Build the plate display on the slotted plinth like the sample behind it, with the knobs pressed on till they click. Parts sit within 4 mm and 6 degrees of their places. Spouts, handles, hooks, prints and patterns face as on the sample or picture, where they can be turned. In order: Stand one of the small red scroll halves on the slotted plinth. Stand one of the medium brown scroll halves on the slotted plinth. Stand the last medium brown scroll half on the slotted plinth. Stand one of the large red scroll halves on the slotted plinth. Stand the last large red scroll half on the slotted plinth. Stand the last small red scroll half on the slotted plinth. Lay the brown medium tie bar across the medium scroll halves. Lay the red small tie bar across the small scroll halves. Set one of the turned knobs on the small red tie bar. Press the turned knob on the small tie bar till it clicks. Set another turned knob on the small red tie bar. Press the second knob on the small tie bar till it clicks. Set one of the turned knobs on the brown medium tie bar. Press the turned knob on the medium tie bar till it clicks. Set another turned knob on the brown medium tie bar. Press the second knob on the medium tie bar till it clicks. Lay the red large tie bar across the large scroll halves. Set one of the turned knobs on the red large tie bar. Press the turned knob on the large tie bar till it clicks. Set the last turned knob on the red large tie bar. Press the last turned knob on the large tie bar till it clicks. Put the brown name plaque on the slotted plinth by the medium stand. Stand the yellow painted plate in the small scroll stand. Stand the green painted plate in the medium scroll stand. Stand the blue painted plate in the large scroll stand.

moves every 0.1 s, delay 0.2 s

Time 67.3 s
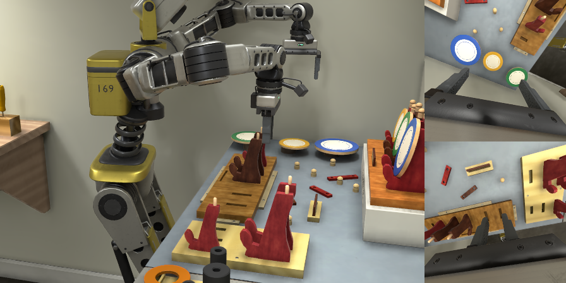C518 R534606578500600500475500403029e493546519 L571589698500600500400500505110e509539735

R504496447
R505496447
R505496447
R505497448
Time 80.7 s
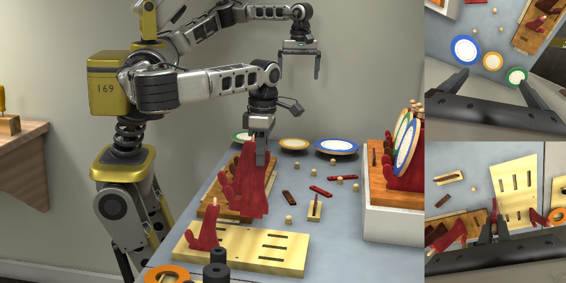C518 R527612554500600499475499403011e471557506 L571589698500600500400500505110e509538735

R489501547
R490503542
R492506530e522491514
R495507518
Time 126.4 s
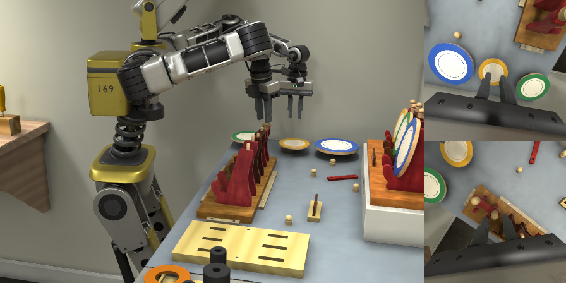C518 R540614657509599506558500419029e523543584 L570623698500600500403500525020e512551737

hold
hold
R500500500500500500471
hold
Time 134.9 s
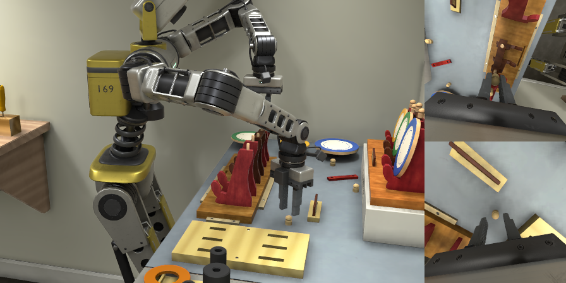C518 R548650565500600500558500418035e501561522 L536608638500600500403500525017e523534706

L500509500
L500508500
L500508500
L500508500
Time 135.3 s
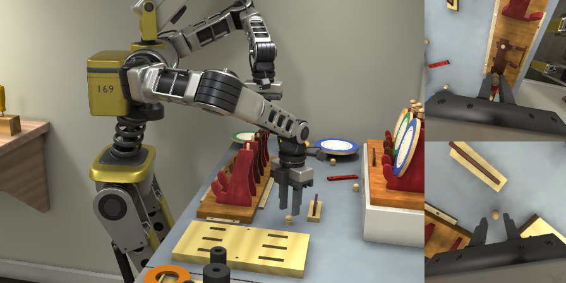C518 R548650565500600500558500418035e501561522 L536613638500600500403500525017e524536706

L500505500
hold
hold
L500502500500501501513
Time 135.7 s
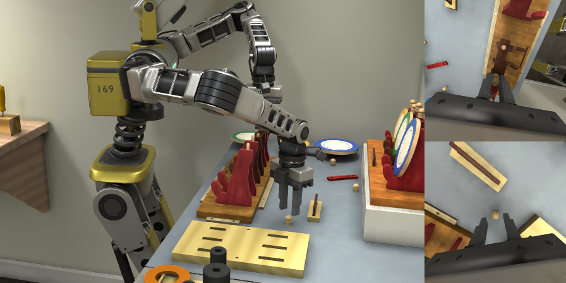C518 R548650565500600500558500418035e501561522 L536615638500600500403500525017e524538706

hold
L500501500500500500500
hold
L500496500
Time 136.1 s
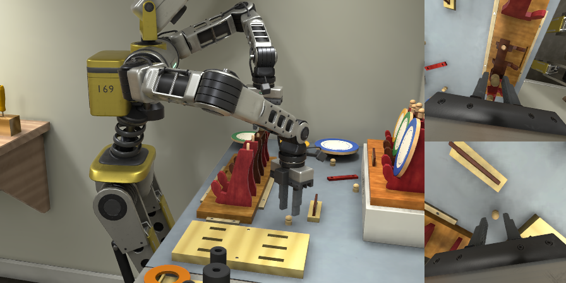C518 R548650565500600500558500418035e501561522 L536616638499600500403499525030e525538705

L501489500
L501484500
L500484500
L500488500
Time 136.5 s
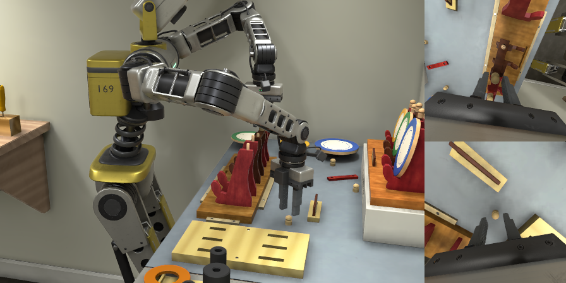C518 R548650565500600500558500418035e501561522 L536613638500600500403500525030e524537706

L500494500
hold
hold
L500500500500500500471
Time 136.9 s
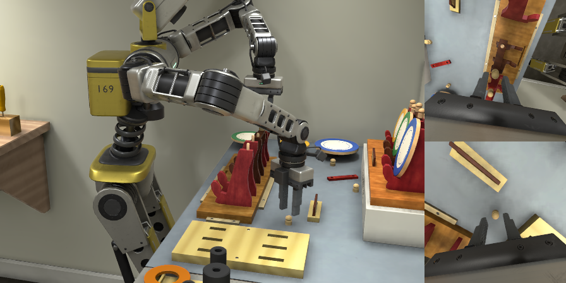C518 R548650565500600500558500418035e501561522 L536609638500600500403500525030e523535706

hold
hold
hold
L500503500
L499506500
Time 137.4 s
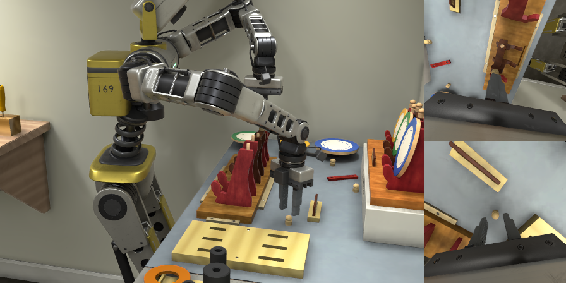C518 R548650565500600500558500418035e501561522 L536609638500600500403500525000e523535707

L498510501
L498513502501500501500
L497517503
L497520503
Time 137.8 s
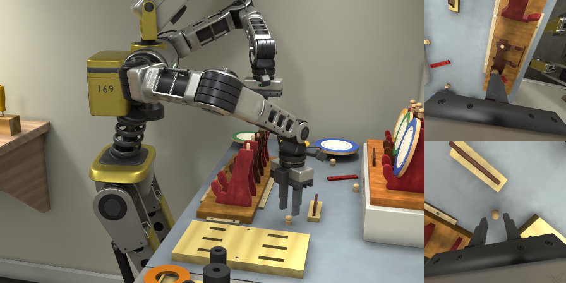C518 R548650565500600500558500418035e501561522 L536610638500600500403500525000e523536706

L497522504
L498521504502500503500
hold
hold
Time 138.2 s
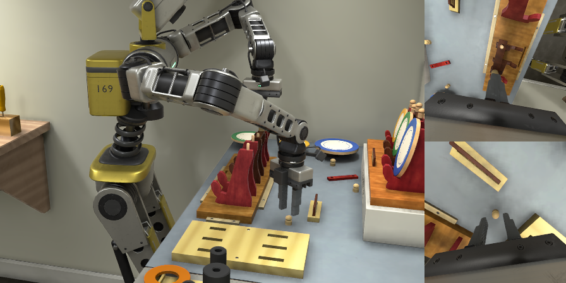C518 R548650565500600500558500418035e502561522 L535611638501600499403501525000e523536707

hold
R501508500
R501517500
R501520500
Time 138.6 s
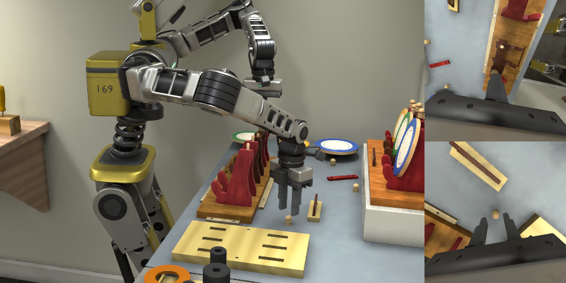C518 R548650565500600500558500418035e502561522 L535611638500600500403500525000e523536706

R501517500
R502511500
hold
hold
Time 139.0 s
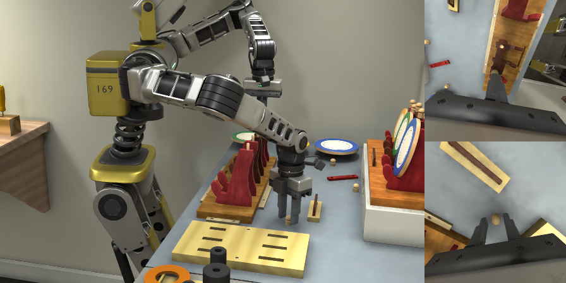C518 R548657565500600500558500419035e503565523 L535611638500600500403500525000e523536706

R501500500500499500465
hold
hold
hold
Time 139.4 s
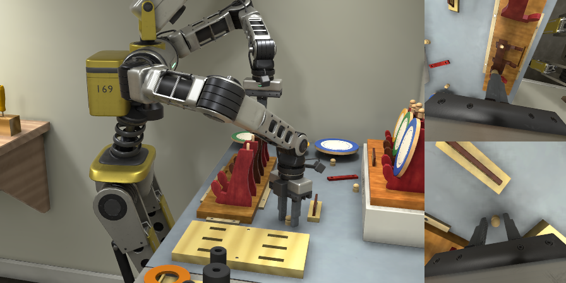C518 R548658565500600500558500419026e503565523 L535611638500600500403500525000e523536706

L498519504
L499512503501501501500
L500504501
L501496500500500500500
L501489499500500500535
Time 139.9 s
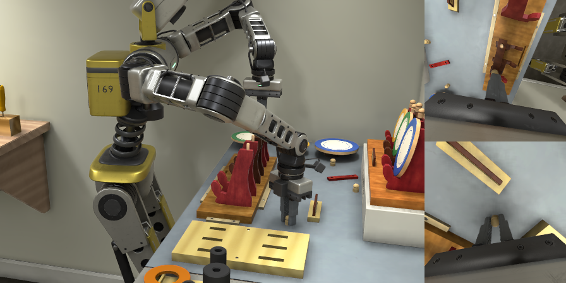C518 R548658565500600500559500419017e503565523 L535611638500600500403500525000e523536706

L505485500500502499500
R500499500 L512489500500505499500
R499492502 L524499500501510497500
R499481506 L533509500502515496500
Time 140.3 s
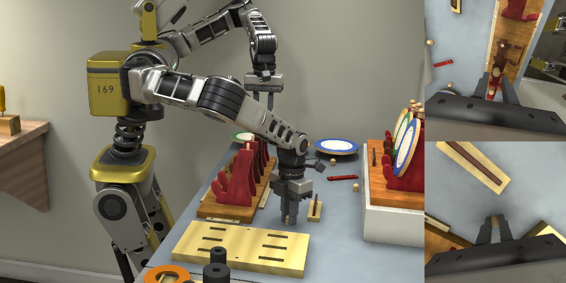C518 R548658565500600500559500419017e503565523 L537606638501600500404501527035e522534707

R497470517 L536516501502517495500e507511492
R494463528 L537519502502517495500e507512492
R492460535 L537521503502518495500e508515492
R491460537 L536523502502518495500
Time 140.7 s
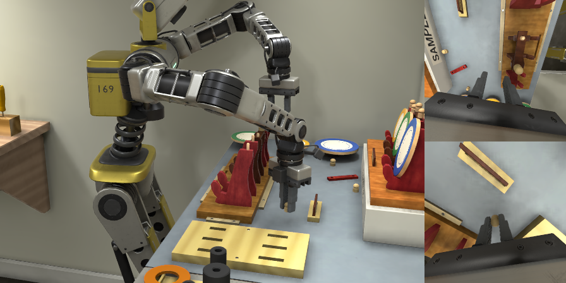C518 R547648570500600500559500419017e503562523 L551610638507600502412505548035e525538704

R490461538 L535524503503517495500
R489462539 L535525503503517495500
R488464540e512478521 L534526503504517495500
R488466542 L533526504504518495500
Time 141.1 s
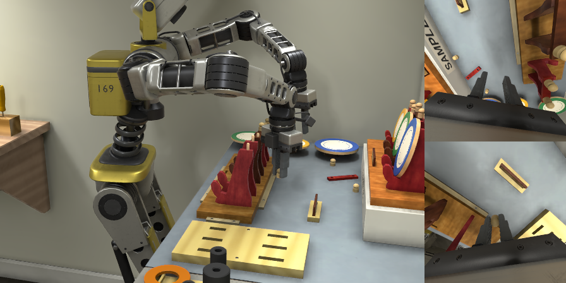C518 R543630586500600500559500419017e506553528 L566620640514599503428508569035e528545701

R487468543 L533526504504518495500
R486470544 L533527504504517495500
R486472544 L532528504505517496500
R487476541 L532528504505517496500
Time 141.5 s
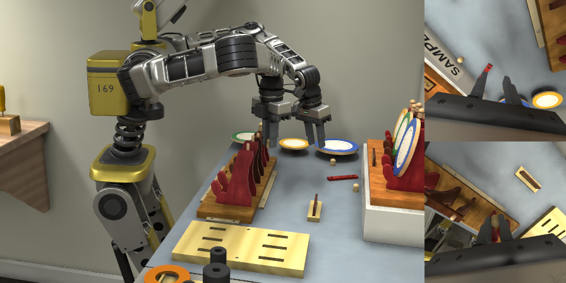C518 R537615604500600500559500419017e511544538 L581631642521598505449507586035e531553696

R490485532 L531529504505516496500
R493495521 L528529503504514496500
R497502512501501500500 L520524502503509497500
R499505505 L513517501502505498500
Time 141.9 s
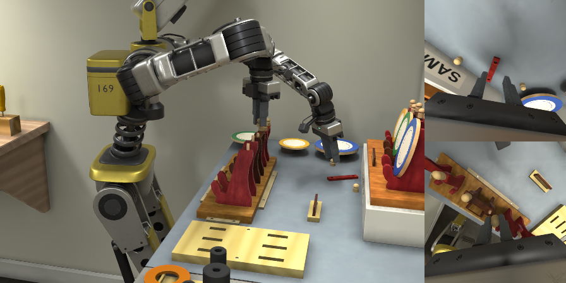C518 R532607620500600499559499419017e516538550 L594644644527596506472502596035e532564689

L507511501
L503507500
hold
hold
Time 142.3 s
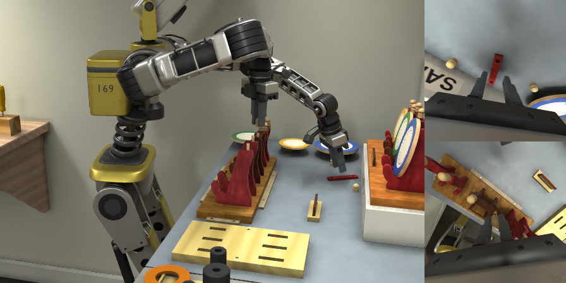C518 R532608622500600500558500418017e517538553 L599651644530595507478500598035e532572684

hold
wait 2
R500505500
R500509500e501501503
R500511501
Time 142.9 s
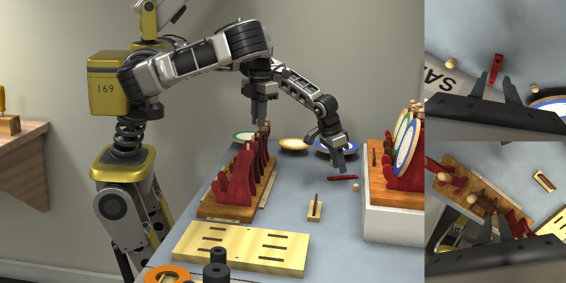C518 R532608622500600500558500418017e517538553 L599651644530595507478500598035e532572684

R500510501
R500509500
R500508500
R500508500499500500500
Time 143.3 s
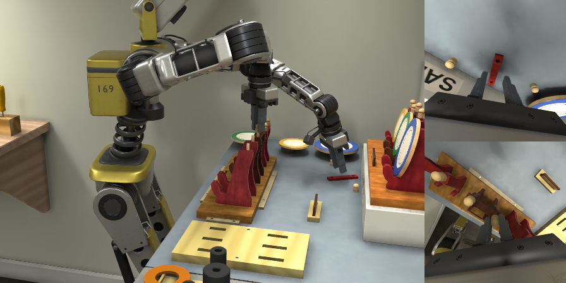C518 R532613622500600500558500418017e517539554 L599651644530595507478500598035e532572684

R500508500
R500505500 L500501500
hold
hold
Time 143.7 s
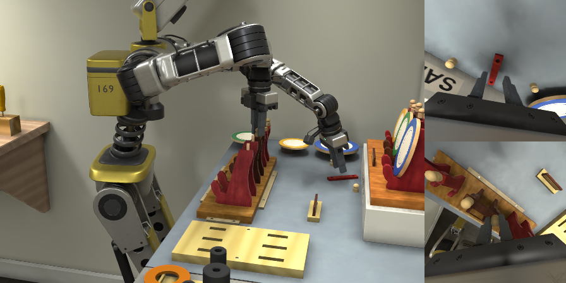C518 R532615622500600499558499418017e518541555 L599651644530595507478500598035e532572684

hold
R500503499500500501512
hold
hold
hold
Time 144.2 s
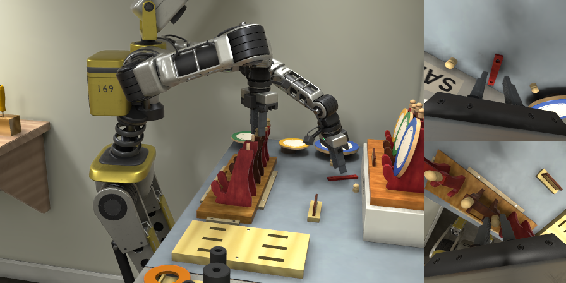C518 R532616622500600499558500418029e518541555 L599651644530595507478500598035e532573684

R499496500
R500489500
R500485500
R500484500
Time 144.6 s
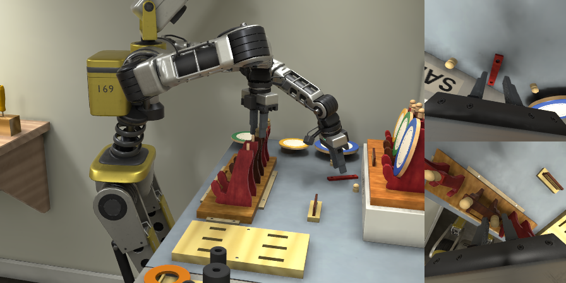C518 R532616622499600500558500418029e518541554 L599651644530595507478500598035e532573684

R500488500
R500494500
hold
hold
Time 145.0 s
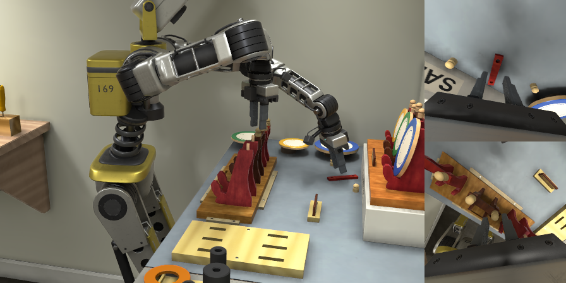C518 R532609622500600500558500418029e517538554 L599651644530595507478500598035e532573684

R500500500500500500471
hold
hold
hold
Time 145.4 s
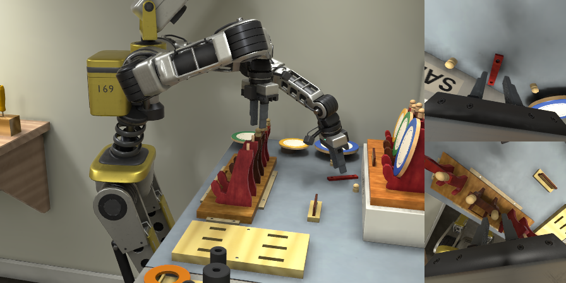C518 R532609622500600500558500418020e517538554 L599651644530595507478500598035e532573684

R500502500
R500506500
R499510499
R498513498
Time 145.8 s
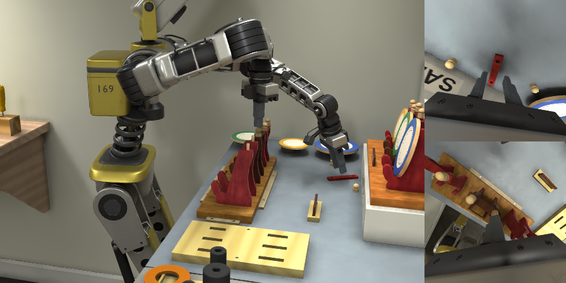C518 R532609622500600500558500418000e517538554 L599651644530595507478500598035e532573684

R497518497499500502500
R497521497 L501501500
R497522497
hold
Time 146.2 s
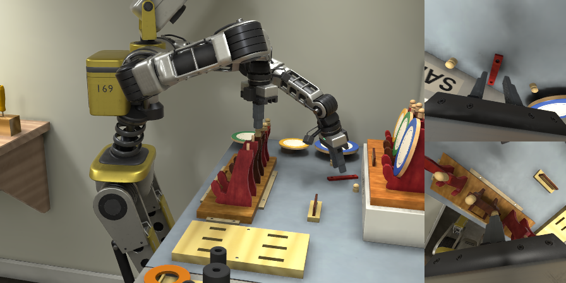C518 R532610622501600500558500418000e517539553 L599651644530595507478500598035e532572684

hold
L504507499500501500500
L507513499
L507516499
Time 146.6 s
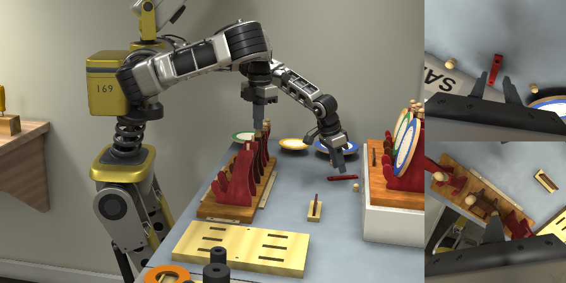C518 R532611622501600500558500418000e517539553 L599651644530595507478500598035e532573684

L506515500
L504509500
L503504500
hold
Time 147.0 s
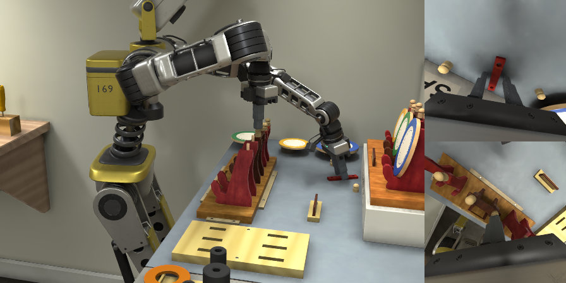C518 R532611622501600500558500418000e517539553 L601657644530595506479500598035e531578680

L501501500500500500465
hold
hold
hold
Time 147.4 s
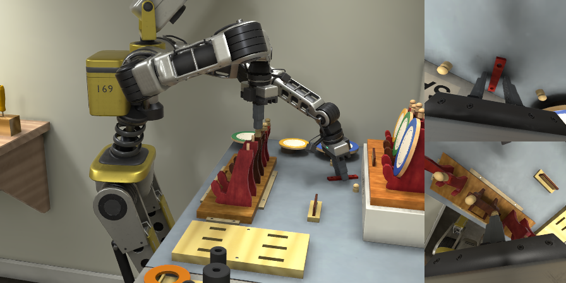C518 R532611622501600500558500418000e517539553 L601657644530595506479500598020e530579679

R497520497
R498513498499499502500
R500504499
R500497500500500501500
R502490500500500500520 L500500500
R506488495 L497493498500502501500
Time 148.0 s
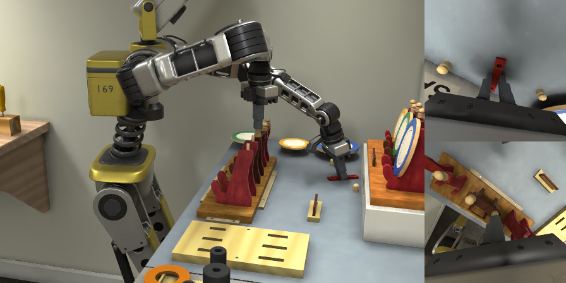C518 R532610622500600500558500419000e517539553 L602657644530595506479500598016e530579680

R511492488 L493485495501506501500
R519501478e495502485 L486480489501511503500
R527508470e494506481 L479479484502516504500
R531512466 L476479482502519504500
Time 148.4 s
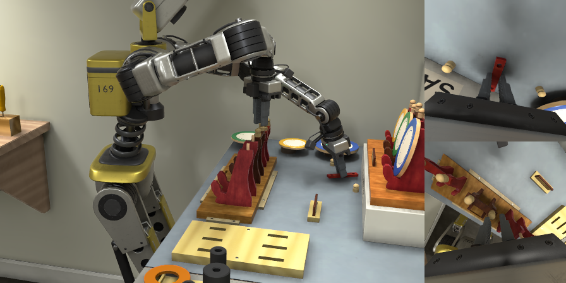C518 R534607620500600500558500419020e516538551 L601654643530595506483500599016e531576682

R532513465 L475481482502519504500
R533513465 L476481483501519504500
R533513465 L475482482501519504500
R532514464 L475482482501519504500
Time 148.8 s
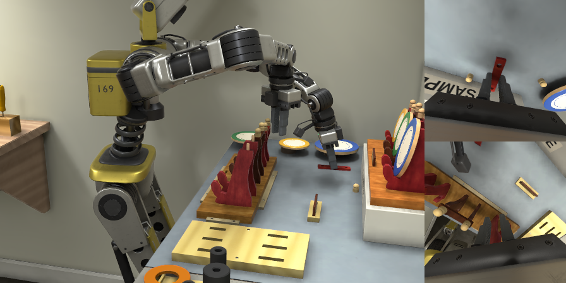C518 R547611606500600500558500419020e514543543 L591645636526597501509496600016e532567686

R532514464 L475482482500519504500
R532513464 L476482482500519503500e499486501
R532513465 L476483482500519503500
R531513465 L475483482500519503500
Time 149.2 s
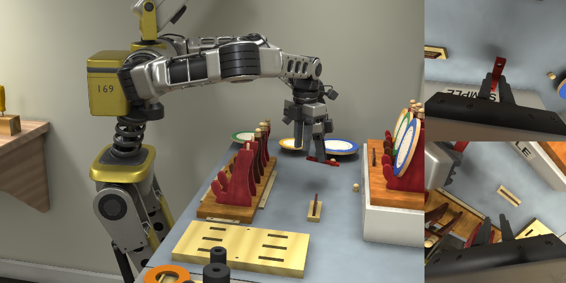C518 R561617591499600500558500419020e513549539 L580637628520598496537497593016e532561688

R530513467 L475482482499519502500
R524510474 L475482482499519502500
R516506482 L475483482499519502500
R508503492 L474483482499520501500
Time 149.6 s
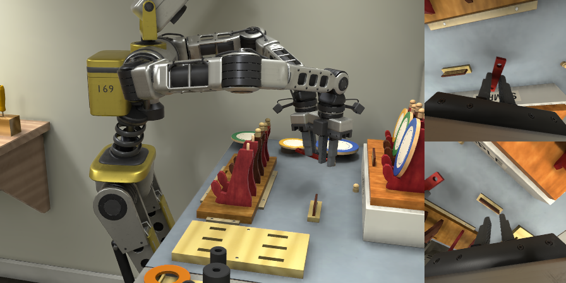C518 R574622575499600500558500419020e514554538 L570629620515598490562499578016e531556688

R503501498 L474483482498520501500
L474483482498519501500
L474484483498519501500
L474484483498519501500
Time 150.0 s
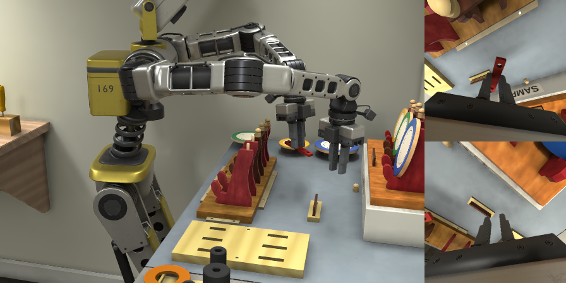C518 R579624571499600500558500419020e515556540 L559621612509598485582501557016e531553688

L474484483497519500500
L473484483497519500500
L472484484497519500500
L472485484497519499500
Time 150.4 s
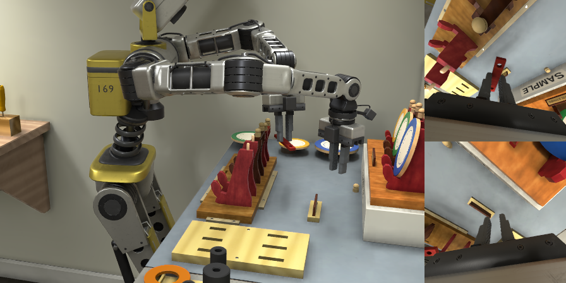C518 R579624571500600500558500419020e515556540 L547614605503598480595503531016e530551686

L472486483496519499500
L473487483496519499500
L473488484496518499500
L476492486496516499500
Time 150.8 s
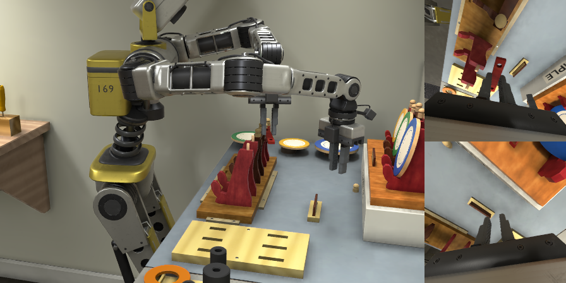C518 R579624571500600500558500419020e515556539 L535607597498597475600502502016e530549683

L481497489497513499500
L489502493498508500500
L495504497
L499503500499501500500
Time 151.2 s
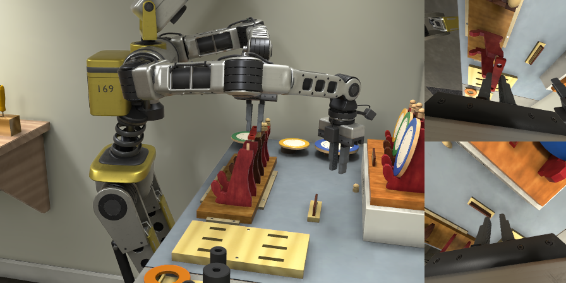C518 R579624571500600500558500419020e515556539 L525604591493595471598500478016e530550679

hold
hold
hold
hold
